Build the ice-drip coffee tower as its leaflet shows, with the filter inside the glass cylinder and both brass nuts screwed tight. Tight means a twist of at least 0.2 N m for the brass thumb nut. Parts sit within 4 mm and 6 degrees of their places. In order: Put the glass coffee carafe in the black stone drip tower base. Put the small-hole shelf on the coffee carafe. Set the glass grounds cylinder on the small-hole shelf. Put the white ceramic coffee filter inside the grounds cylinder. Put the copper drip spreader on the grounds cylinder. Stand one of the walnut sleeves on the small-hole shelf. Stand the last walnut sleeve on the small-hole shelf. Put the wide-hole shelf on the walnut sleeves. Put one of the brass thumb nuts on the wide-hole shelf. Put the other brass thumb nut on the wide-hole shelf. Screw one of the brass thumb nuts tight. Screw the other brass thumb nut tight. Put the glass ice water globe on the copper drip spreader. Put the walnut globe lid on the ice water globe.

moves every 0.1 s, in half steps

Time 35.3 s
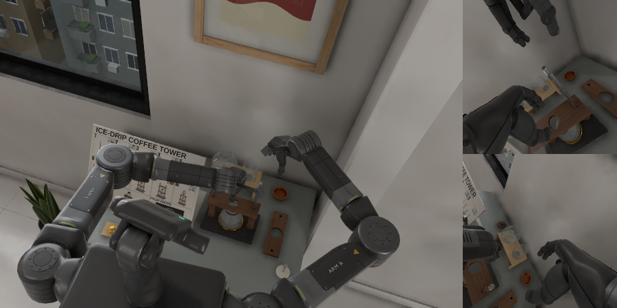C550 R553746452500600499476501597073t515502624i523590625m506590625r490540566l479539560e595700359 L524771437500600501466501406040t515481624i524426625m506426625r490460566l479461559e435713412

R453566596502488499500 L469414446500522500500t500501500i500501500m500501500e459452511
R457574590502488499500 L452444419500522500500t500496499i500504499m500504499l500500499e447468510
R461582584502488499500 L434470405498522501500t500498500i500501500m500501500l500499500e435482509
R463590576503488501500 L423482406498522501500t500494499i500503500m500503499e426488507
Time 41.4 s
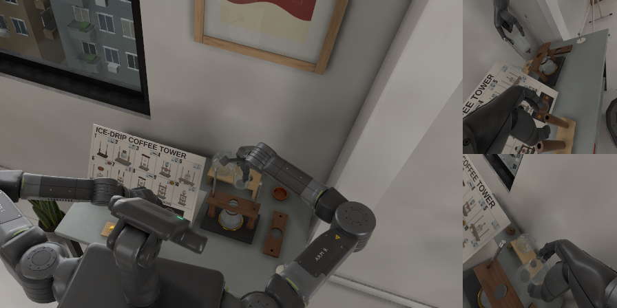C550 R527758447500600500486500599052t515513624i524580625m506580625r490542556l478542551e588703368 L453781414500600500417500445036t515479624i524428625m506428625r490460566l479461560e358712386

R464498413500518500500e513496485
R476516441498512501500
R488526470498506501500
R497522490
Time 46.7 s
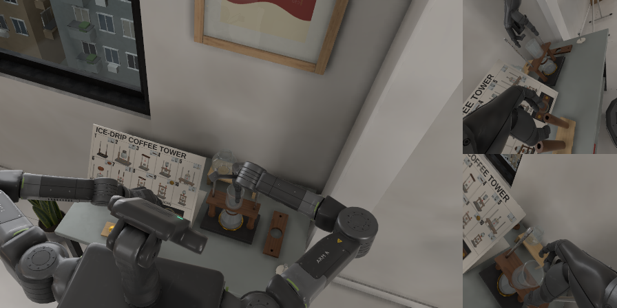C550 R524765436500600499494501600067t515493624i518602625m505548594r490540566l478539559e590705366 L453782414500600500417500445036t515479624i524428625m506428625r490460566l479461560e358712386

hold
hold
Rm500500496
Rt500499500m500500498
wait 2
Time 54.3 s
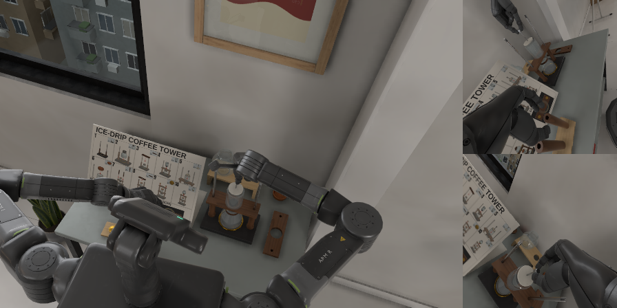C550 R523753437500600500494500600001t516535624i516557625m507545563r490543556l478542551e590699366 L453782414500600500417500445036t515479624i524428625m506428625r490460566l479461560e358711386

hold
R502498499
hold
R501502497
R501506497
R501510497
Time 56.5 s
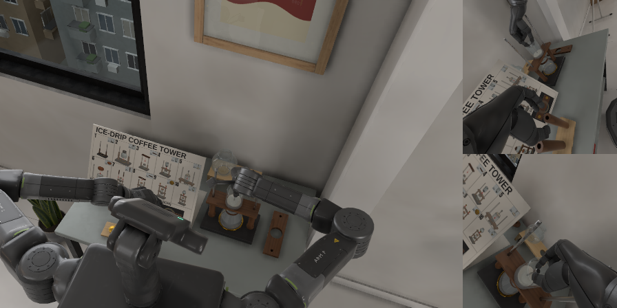C550 R523771437502600501494499600002t515534624i516558625m507545563r490543556l478542551e589708367 L453782414500600500417500445036t515479624i524428625m506428625r490460566l479461560e358711386

Rt500498500i500501500
Rt500498500i500502500
hold
hold
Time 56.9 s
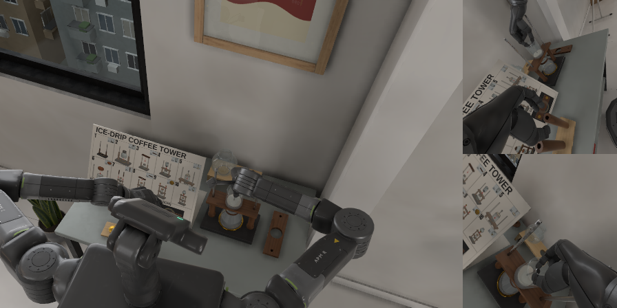C550 R523771436502600501494499600003t515533624i516559625m507545563r490543556l478542551e589708367 L453782414500600500417500445036t515479624i524428625m506428625r490460566l479461560e358711386

R499498498
R499496498t500498500
R499482498i500502500
R499468498
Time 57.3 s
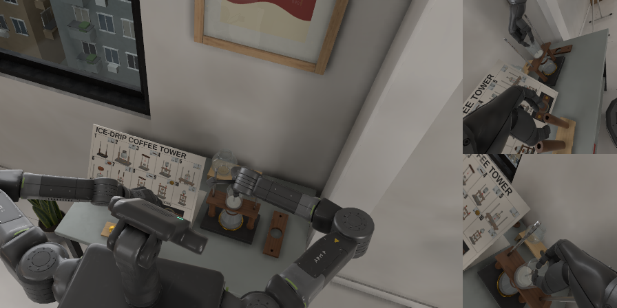C550 R523769437502600501494499600006t515532624i516560625m507545563r490543556l478542551e589708367 L453782414500600500417500445036t515479624i524428625m506428625r490460566l479461560e358712386

R501460497m500500501r500499501l500500501
R501464497m500499505r500498504l500498504
R501478497t500501500m500499504l501497504
R501488497i499500500m500499507r500498506l500499504
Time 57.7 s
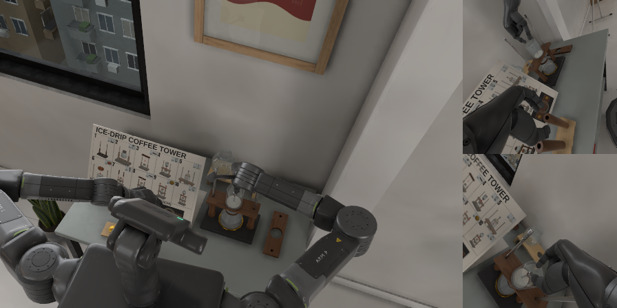C550 R523764436502600501494499600006t515532624i516561625m507544566r490541559l478540554e589705367 L453782414500600500417500445036t515479624i524428625m506428625r490460566l479461560e358711386

Rr500500504l500500502
Rm500501504r500500503l500500502
Rm500500502r500500502
Rt500498501i500503501m500500502
Rt499489502i500513502m499499512l500500501
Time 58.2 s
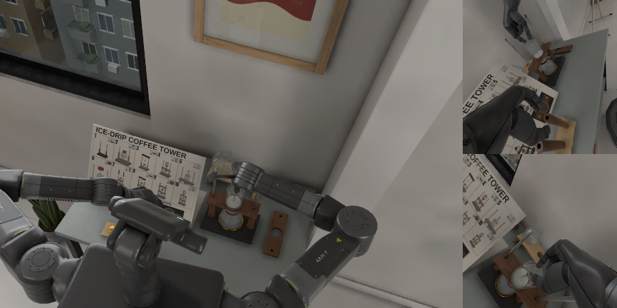C550 R523764436502600501494499600006t515532624i515562626m507544572r490541563l478539557e589705366 L453782414500600500417500445036t515479624i524428625m506428625r490460566l479461560e358711386

Rt499474502i503528502m498510533r500500501
Rt500463499i506535499m496542549r500500502l501500502
Rt501466497i504531497m498558541
Ri506519497m502551520
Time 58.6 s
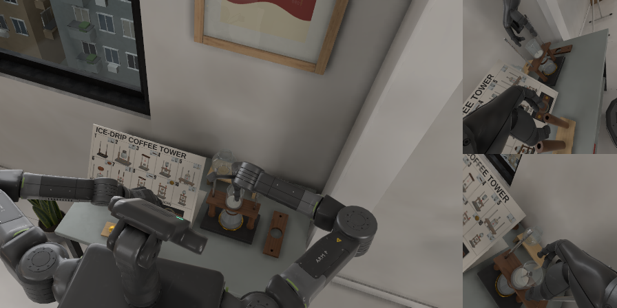C550 R523764436502600501494499600075t515497625i520598626m503577622r490541565l479539558e589705366 L453782414500600500417500445036t515479624i524428625m506428625r490460566l479461560e358711386

Rm503528503l500500501
Rt500497499m502511499
hold
R501490506t500505501i500491501m500494500
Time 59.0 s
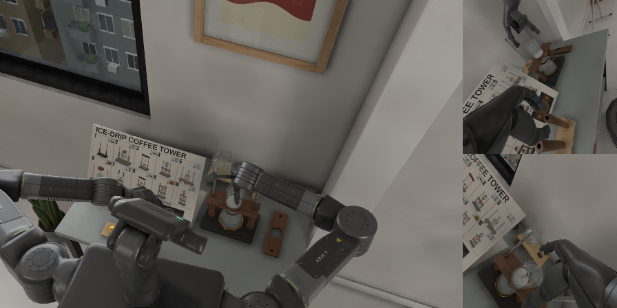C550 R523764436502600501494499600096t515488623i524606624m506605625r490541566l479539559e589705366 L453782414500600500417500445036t515479624i524428625m506428625r490460566l479461560e358711386

R500478522500502500500t500510501i500485501m500488500e488484512
R505472551500506500500t500514501m500488500e476482525
R511478582500510500500t499506500i500495500m500495500e463488538
R523496602500512500500t499505500i500499500m500496500e457504543
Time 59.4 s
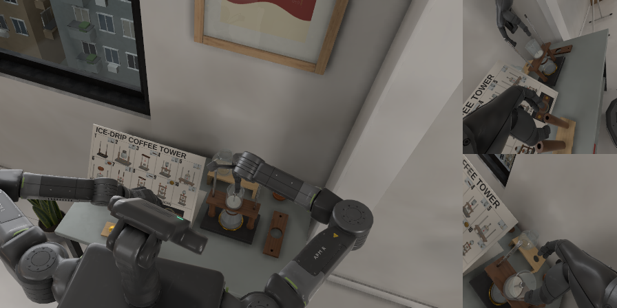C550 R524760445502600500498500600077t515501624i524591625m506594625r490541566l479539559e585703370 L453782414500600500417500445036t515479624i524428625m506428625r490460566l479461560e358711386

R534510610501512502500t500504500i500497500e456512542
R550526603501512502500t500502500i500499500m500498500e459518535
R564538591501512502500t500501500m500499500
R579550575502514499500
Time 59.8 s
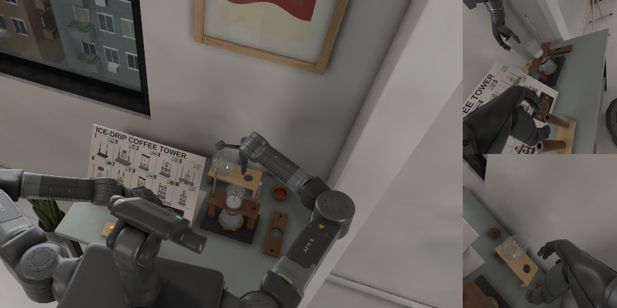C550 R531764465501600499505500600073t515503624i524590625m506592625r490541566l479539559e577705377 L453782414500600500417500445036t515479624i524428625m506428625r490460566l479461560e358711386

R588560557502514499500
R594568539502512499500
R598574523503512501500
R597578508503512501500
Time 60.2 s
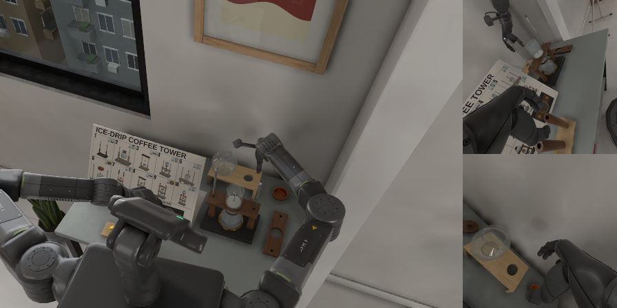C550 R548776474501600499513500599073t515503624i524590625m506591625r490541566l479539559e575713378 L453782414500600500417500445036t515479624i524428625m506428625r490460566l479461560e358711386

R594580497503514501500e506538490
R590584488500514500500
R583588482500512500500
R570596479500512500500
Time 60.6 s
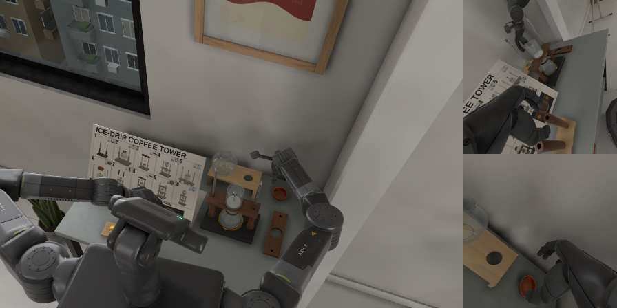C550 R563790474500600500521500598073t515503624i524590625m506591625r490541566l479539559e576721376 L453781414500600500417500445036t515479624i524428625m506428625r490460566l479461560e358711386

R555598480502512499500
R537590484502510499500
R520568490
R506540495502504499500
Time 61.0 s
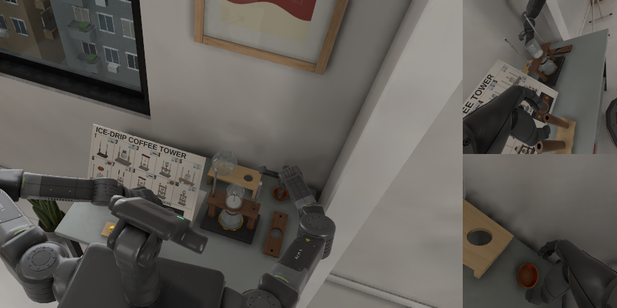C550 R572808472500600500527500596073t515503624i524590625m506591625r490541566l479539559e572730375 L453782414500600500417500445036t515479624i524428625m506428625r490460566l479461560e358711386

R501516497
hold
R499498498500500500500
hold
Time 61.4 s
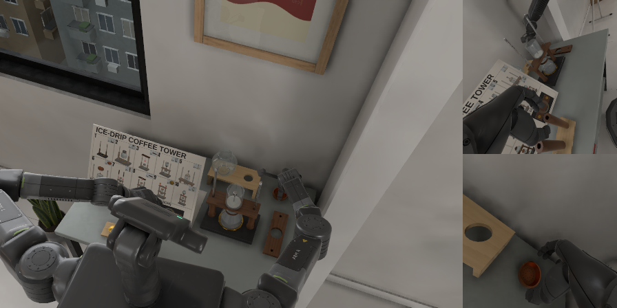C550 R573812471500600500529500596073t515503624i524590625m506591625r490541566l479539559e571732375 L453782414500600500417500445036t515479624i524428625m506428625r490460566l479461560e358711386

hold
R499510498
R499520498t500503500i500497500m500497500
R499530498i500498500m500499500
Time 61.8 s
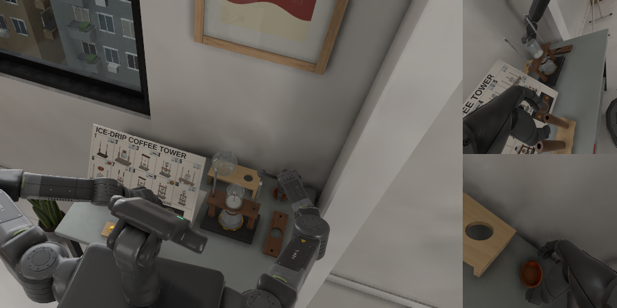C550 R573813471500600500529500596073t515503624i524590625m506591625r490541566l479539559e570733376 L453782414500600500417500445036t515479624i524428625m506428625r490460566l479461560e358711386

R502526499t500509500i500495500m500496499r500500499l500500499
R499526498t500502500i500499500m500499500r500499500l500500501
R501520497t500499500m500498500
R499512498r500500501
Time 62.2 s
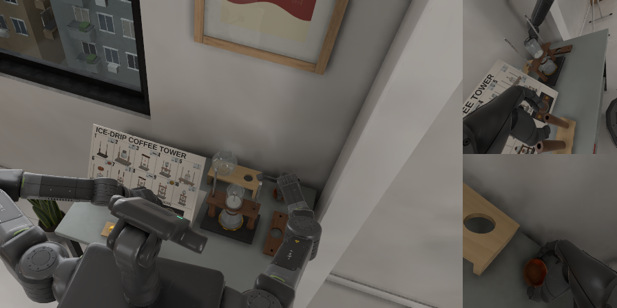C550 R572819471500600500528500596065t515508624i524587625m506588625r490540566l478539560e565737377 L453782414500600500417500445036t515479624i524428625m506428625r490460566l479461560e358711386

R501504497
hold
Rt500503500i500497500m500497500
Rt500505500i500495500m500495500
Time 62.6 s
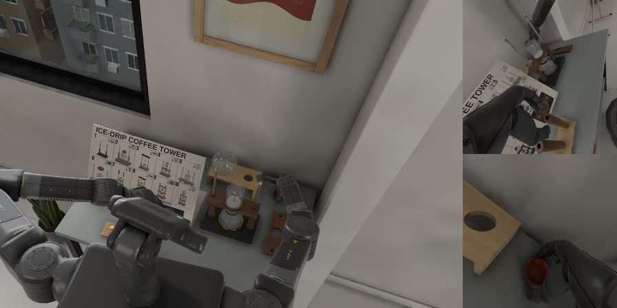C550 R573820471500600500529500596064t515507624i524586625m506586625r490540566l478539560e565737377 L453782414500600500417500445036t515479624i524428625m506428625r490460566l479461560e358711386

Rt500505500i500495500
Rt500505500i500495500m500495500
Rt500504500i500495500m500495500
Rt500504500i500495500m500495500
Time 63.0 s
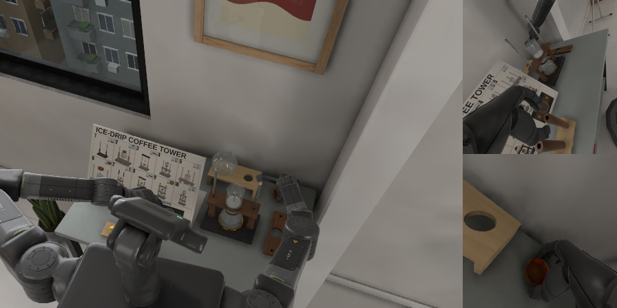C550 R573820471500600500529500596055t515511624i524581625m506581625r490540566l478539560e565737377 L453782414500600500417500445036t515479624i524428625m506428625r490460566l479461560e358711386

Rt500502500i500499500m500499500l501500499
Rt501510499i500497499m500497499r500500498l501500498
Rt501517498i499494499m500494498r500500497l501500497
Rt501518498i499492499m500492498
R499494498t501518497i499490499m500491498r500500497l500500497
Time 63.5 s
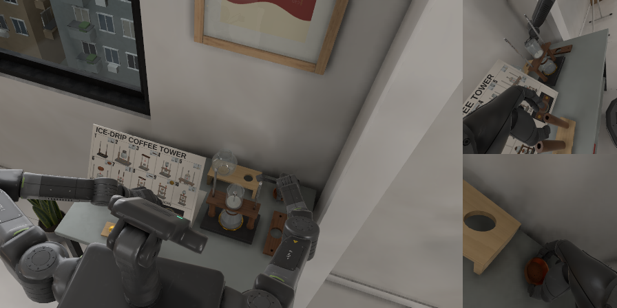C550 R573820471500600500529500596052t515513624i524580625m506580625r490540564l479539557e565737377 L453782414500600500417500445036t515479624i524428625m506428625r490460566l479461560e358711386

R499476498500498500500t501518498r500500497
R496452500500496500500l500500498e534466497
R488422503500492500500r500500497l501501498e546448493
R475404508500488500500e544440494
